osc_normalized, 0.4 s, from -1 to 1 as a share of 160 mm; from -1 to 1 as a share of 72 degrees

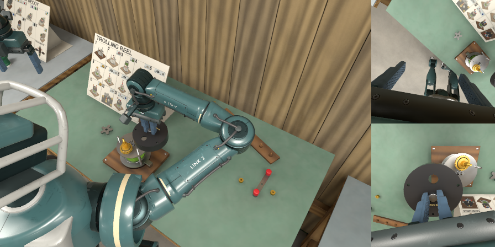R 371 -195 234, 0 -1 -100, 29 96 0, 17. L 438 208 415, 0 0 -100, 0 -100 0, 110. Base. Camera -223 -403 990, 64 9 -77, 11 -99 -3

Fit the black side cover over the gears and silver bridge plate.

[0.128, 0.447, -0.036, 0.006, 0.000, 0.008, 0.87, 0.000, 0.000, 0.000, 0.000, 0.000, 0.000, -1.00, 0.000, 0.000, 0.000]
